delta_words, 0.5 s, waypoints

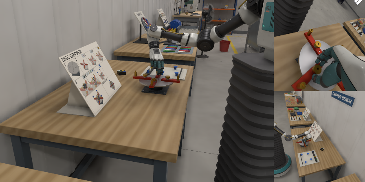R 133 416 1392, 0 100 0, 18 0 -98, 30, tips 15 24 125, 24 70 126, 6 70 125, -10 40 66, -21 39 59. Base. Camera 1327, 0 36 93, 100 -1 0

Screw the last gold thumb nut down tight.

R away 1 tipaway 0 close 11t500506500i500494500m500495500r500500499l500500500 B500500500
